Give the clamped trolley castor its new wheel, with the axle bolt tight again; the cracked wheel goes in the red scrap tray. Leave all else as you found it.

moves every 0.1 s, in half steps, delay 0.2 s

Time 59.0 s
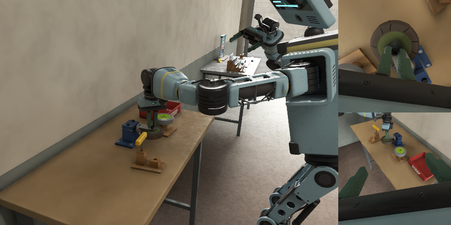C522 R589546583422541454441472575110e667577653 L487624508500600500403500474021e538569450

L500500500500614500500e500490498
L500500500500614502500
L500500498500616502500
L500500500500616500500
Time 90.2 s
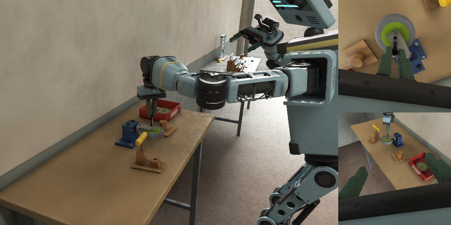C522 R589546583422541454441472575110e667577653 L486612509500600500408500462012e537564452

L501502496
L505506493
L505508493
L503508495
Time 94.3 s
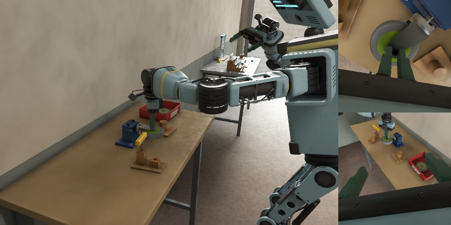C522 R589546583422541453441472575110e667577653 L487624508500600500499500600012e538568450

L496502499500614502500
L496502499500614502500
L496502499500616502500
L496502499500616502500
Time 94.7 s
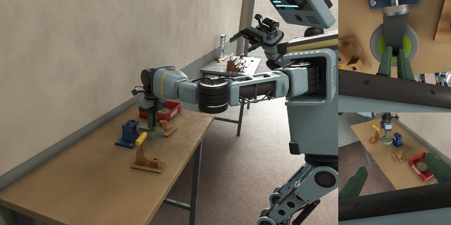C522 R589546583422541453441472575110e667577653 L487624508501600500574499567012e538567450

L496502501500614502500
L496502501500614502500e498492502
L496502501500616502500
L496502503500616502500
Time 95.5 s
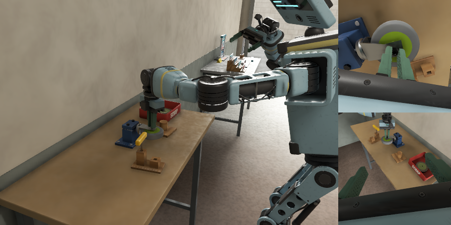C522 R589546583422541453441472575110e667577653 L487624508500600500556500417012e538566450

L501502504502622502500
L500502502500622500500
L500502502500610500500e498492500
L500502502500566500500
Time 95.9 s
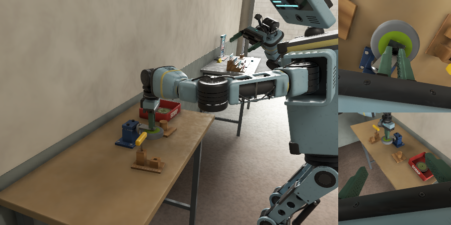C522 R589546583422541454441472575110e667577653 L487624508500600500470500404012e538566450

L500502502500522500500
hold
hold
L500502500500450500510
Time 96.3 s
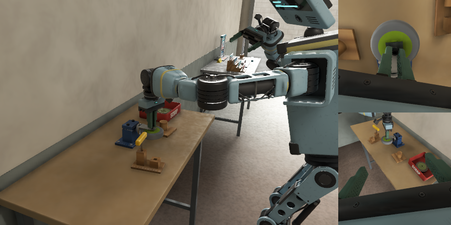C522 R589546583422541454441472575110e667577653 L487624508501600500435500424012e537565450

L500502498500402500500
L500502498500382500500
L500500500500382500500
L500500500500384500500
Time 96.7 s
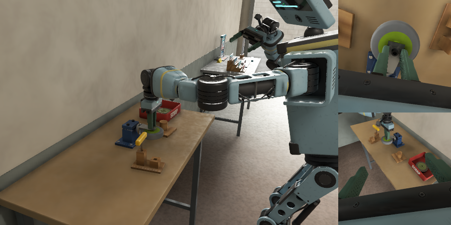C522 R589546583422541453441472575110e667577653 L487625508500600500475500403022e538565450

L500500500500386500500
L500500500500386500500
L500500500500384500500
L500500500500384500500e500496500
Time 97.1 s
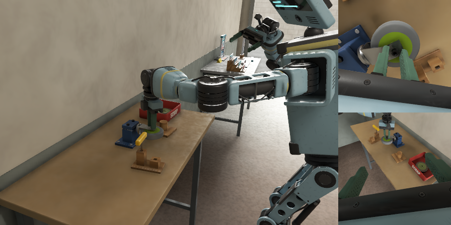C522 R589546583422541454441472575110e667577653 L487625508500600500548500412022e538566450

L500500500500386500500
L500500500502384500500
L500502500500386498500
L500500500500384500500
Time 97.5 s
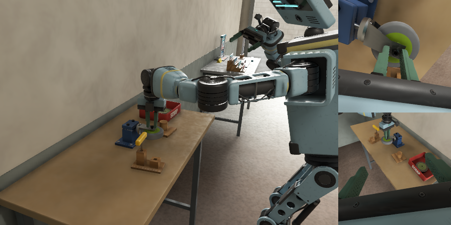C522 R589546583422541453441472575110e667577653 L487625508500600500599500489022e538566450

L500500500500386500500
L500500500500386500500
L500500500500384500500
L500500500500384500500
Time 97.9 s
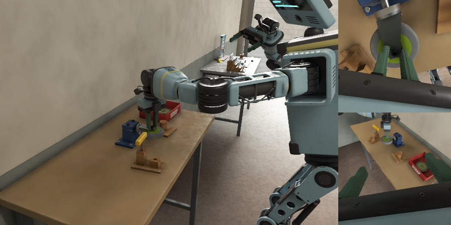C522 R589546583422541454441472575110e667577653 L487625508500600500574500568022e538567450

L500500500500386500500e500496500
L500500500500386498500
L500500500500386498500
L500502500500386500500
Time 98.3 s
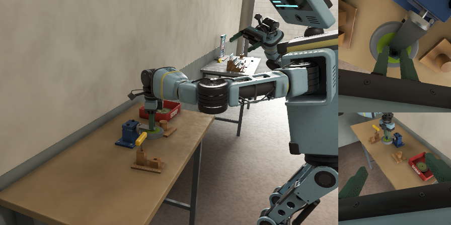C522 R589546583422541453441472575110e667577653 L487625508500600500497500600022e538568450

L500500500500386500500
L500500500500386500500
L500500500500384498500
L500500500500386498500
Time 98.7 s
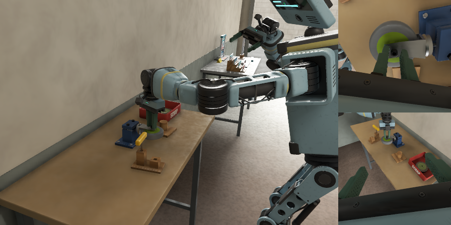C522 R589546583422541453441472575110e667577653 L487625508500600500423500564022e538568450

L500500500500386500500e500498498
L500500500500388500500
L500498500500422500500
L500500500500468500500
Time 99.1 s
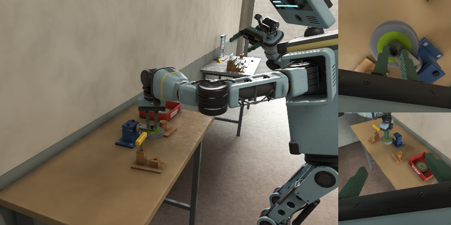C522 R589546583422541454441472575110e667577653 L487625508500600500401500484022e538569450

L500502500500494500500
L500500500
L500500500500504500478
L500500500500540500500
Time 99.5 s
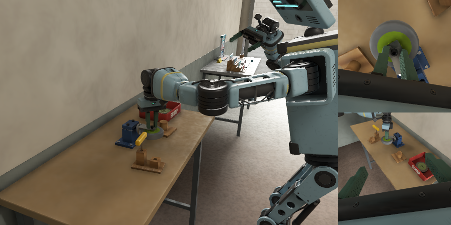C522 R589546583422541454441472575110e667577653 L487625508500600500408500461022e538569450

L500500500500584500500
L500500500500608500500
L498500500500612500500
L498500498500614502500
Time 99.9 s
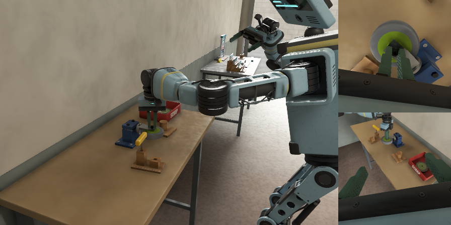C522 R589546583422541453441472575110e667577653 L487625508500600500400500500012e538569450

L498500498500616502500
L498500498500616502500
L498500500500614502500e500490498
L498500500500614502500
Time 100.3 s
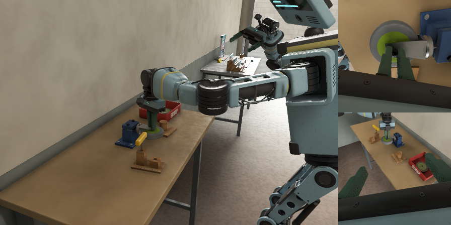C522 R589546583422541453441472575110e667577653 L487625508501600500434500575012e538569450

L498500500500616502500
L498500500500616502500
L498500500500614502500
L498500500502614502500
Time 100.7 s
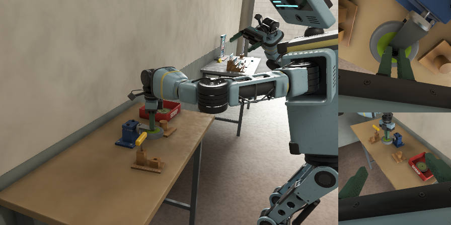C522 R589546583422541453441472575110e667577653 L487625508501600500513500599012e538567450

L498500500502614500500
L498500500500614500500
L498500500500614502500
L498500500500614502500
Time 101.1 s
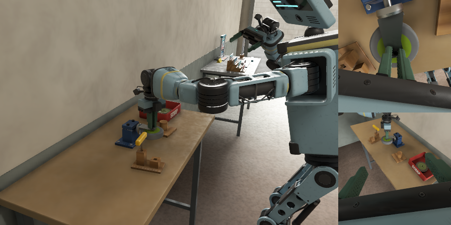C522 R589546583422541454441472575110e667577653 L487625508501600500583499555012e538567450

L498500500500616502500e500492498
L498500500500616500500
L498500500500616500500
L498500500500616502500
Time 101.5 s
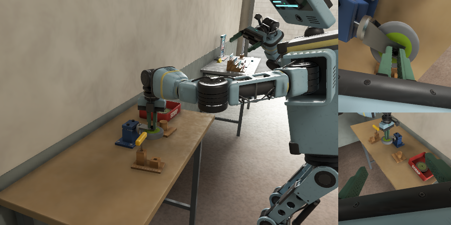C522 R589546583422541454441472575110e667577653 L487625508500600500597500474012e538567450

L498500500502614502500
L500500500500614500500
L500500500500616500500
L500500500500616502500
